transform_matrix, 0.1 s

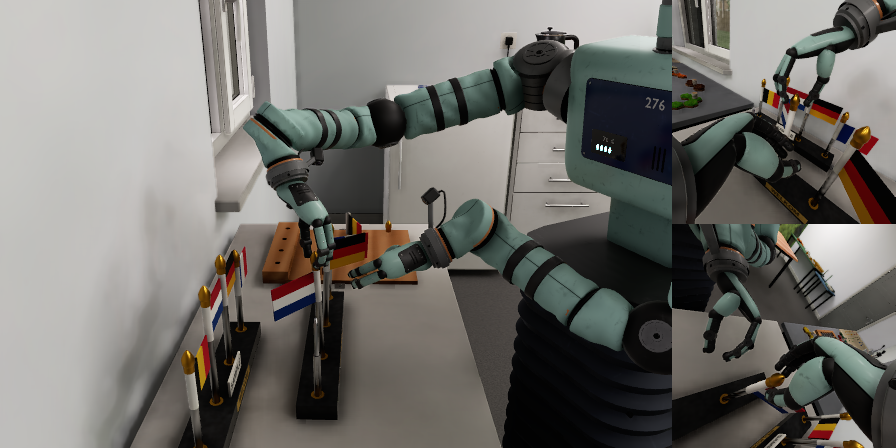R 553 -147 204, 0 -1 -100, -13 99 -1, 26, tips 12 20 105, 20 59 105, 5 59 105. L 472 -153 153, 42 -74 -53, -87 -50 0, 13, tips 13 -27 104, 18 -52 105, 4 -52 105. Base. Camera 841 601 589, -37 -85 -38, -92 40 -1
right matrix: -0.992 -0.129 -0.005 0.553 -0.129 0.992 -0.009 -0.147 0.006 -0.008 -1.000 0.204; gripper: 0.026; thumb: 0.012 0.020 0.105; index: 0.020 0.059 0.105; middle: 0.005 0.059 0.105
left matrix: 0.267 -0.868 0.418 0.472 -0.462 -0.496 -0.735 -0.153 0.846 0.003 -0.534 0.153; gripper: 0.013; thumb: 0.013 -0.027 0.104; index: 0.018 -0.052 0.105; middle: 0.004 -0.052 0.105
base: 0.000 0.000 0.000

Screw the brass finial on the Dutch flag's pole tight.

right matrix: -0.817 -0.577 -0.002 0.554 -0.577 0.817 -0.008 -0.145 0.006 -0.005 -1.000 0.205; gripper: 0.025; index: 0.020 0.058 0.105; middle: 0.005 0.058 0.105
left matrix: 0.267 -0.868 0.418 0.472 -0.462 -0.496 -0.736 -0.153 0.846 0.003 -0.533 0.153; gripper: 0.014; thumb: 0.013 -0.027 0.105
